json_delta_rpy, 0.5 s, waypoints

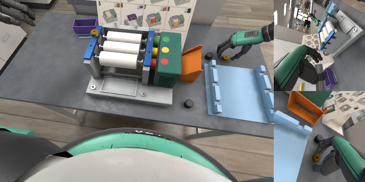R 550 -345 842, 1 0 -100, 25 97 0, 42, tips 15 18 125, 23 75 125, 6 75 125, -10 40 66, -22 39 60. L 390 404 1061, 48 -7 -87, -13 98 -15, 37, tips 15 -21 124, 23 -73 126, 6 -73 125, -10 -40 66, -22 -39 60. Base. Head 9 60. Camera 106 10 1298, 41 8 -91, 15 -99 -2

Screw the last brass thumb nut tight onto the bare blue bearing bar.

{"right": {"position": {"x": 0.8, "y": 0.0, "z": -4.8}, "grip": 0.32, "thumb": {"thumb_x": 0.0, "thumb_y": 6.0, "thumb_z": 0.0}, "index": {"index_x": 0.0, "index_y": -5.0, "index_z": 0.0}, "middle": {"middle_x": 0.0, "middle_y": -5.0, "middle_z": 0.0}, "ring": {"ring_x": 0.0, "ring_y": 0.1, "ring_z": -0.4}, "little": {"little_x": 0.2, "little_y": 0.0, "little_z": 0.1}}, "left": {"position": {"x": 0.0, "y": 0.2, "z": 0.0}, "grip": 0.39, "thumb": {"thumb_x": 0.5, "thumb_y": 0.3, "thumb_z": -0.1}, "index": {"index_x": 0.0, "index_y": -0.4, "index_z": 0.0}, "middle": {"middle_x": 0.1, "middle_y": -0.6, "middle_z": -0.2}, "ring": {"ring_x": -0.1, "ring_y": -0.4, "ring_z": -0.5}, "little": {"little_x": 0.2, "little_y": 0.0, "little_z": 0.0}}, "base": {"forward": 0.0, "left": 0.1, "turn_left": 0.0}}
